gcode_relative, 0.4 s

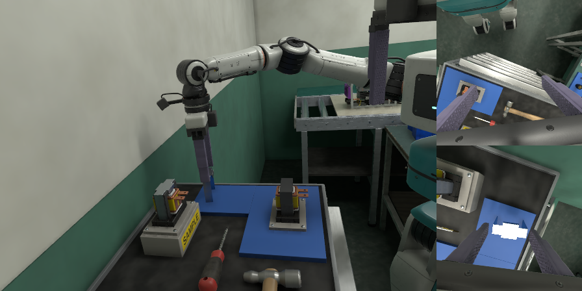R 614 -291 82, 0 0 -100, -35 -94 0, 82. L 361 91 288, 0 0 -100, 0 100 0, 128. Base. Camera 755 446 429, -22 -91 -35, -95 28 -12

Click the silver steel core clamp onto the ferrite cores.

T1 G91 G1 X0.2 Y0.0 Z-16.1 A0.0 B0.0 C0.0 S59.8
